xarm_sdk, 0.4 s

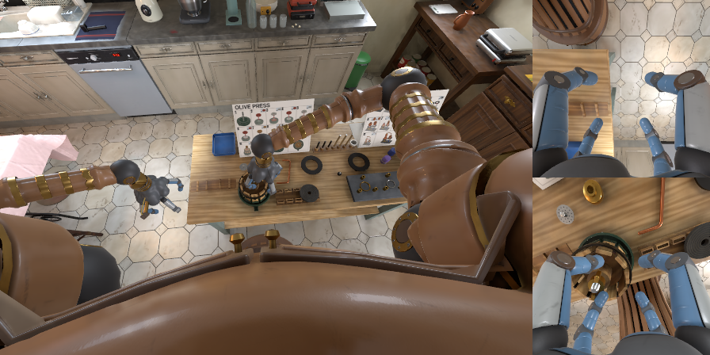R 442 -32 959, 0 0 -100, -92 -40 0, 90, tips 0 -55 179, 54 0 179, 0 55 179, -51 0 178. L 406 417 933, 0 0 -100, -70 71 0, 118, tips 0 69 179, 68 0 179, 0 -69 179, -69 0 179. Base. Camera 96 -5 1743, 42 -5 -91, -11 -99 0
right.set_servo_cartesian([442.4, -32.1, 958.7, -179.7, 0.0, -66.6])
right.set_gripper_position(391)
right.move_thumb(0.0, -54.8, 178.9)
right.move_index(54.5, 0.0, 178.8)
right.move_middle(0.2, 54.6, 179.1)
right.move_ring(-51.3, 0.1, 178.2)
left.set_servo_cartesian([406.2, 417.2, 933.1, -180.0, -0.2, -135.3])
left.set_gripper_position(512)
left.move_thumb(0.0, 68.6, 179.0)
left.move_index(68.3, 0.2, 178.8)
left.move_middle(-0.2, -68.7, 178.8)
left.move_ring(-68.6, 0.3, 178.8)
base.move(0.0, 0.0, 0.0)

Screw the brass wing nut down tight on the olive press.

right.set_servo_cartesian([458.5, -5.2, 957.2, -179.9, -0.2, -66.4])
right.set_gripper_position(393)
right.move_thumb(0.0, -54.5, 179.2)
right.move_index(54.8, 0.0, 178.9)
right.move_middle(0.2, 54.9, 179.2)
right.move_ring(-56.3, 2.1, 179.2)
left.set_servo_cartesian([407.0, 417.7, 932.6, -180.0, -0.3, -135.3])
left.set_gripper_position(514)
left.move_index(68.7, 0.2, 178.8)
left.move_middle(-0.2, -69.1, 178.8)
left.move_ring(-68.9, 0.3, 178.9)
base.move(0.1, 0.1, 0.0)
